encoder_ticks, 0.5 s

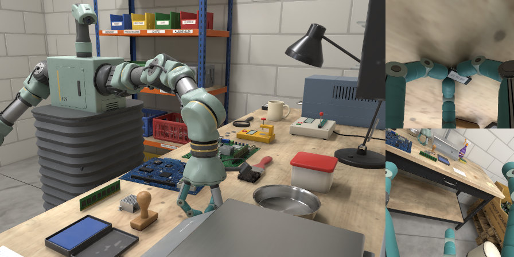R joints 32 25 8 124 -106 98 -141, 429 -119 202, 19 98 -7, 98 -20 -1, 142, tips 0 -82 147, 71 41 147, -71 41 147. L joints -60 118 1 36 -51 79 -11, 389 772 -1, 5 8 -100, 50 86 9, 14, tips 0 19 132, 10 -6 131, -11 -9 131. Torso joints 315. Camera 973 1078 383, -83 -49 -25, -51 86 1
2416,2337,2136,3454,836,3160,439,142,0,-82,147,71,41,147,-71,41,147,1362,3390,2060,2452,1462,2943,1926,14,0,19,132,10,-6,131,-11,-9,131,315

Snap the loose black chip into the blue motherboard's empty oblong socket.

2415,2337,2137,3454,837,3160,438,142,0,-82,147,71,41,147,-71,41,147,1620,3398,1906,2667,1384,2818,2034,0,0,16,130,9,-5,129,-10,-2,129,315
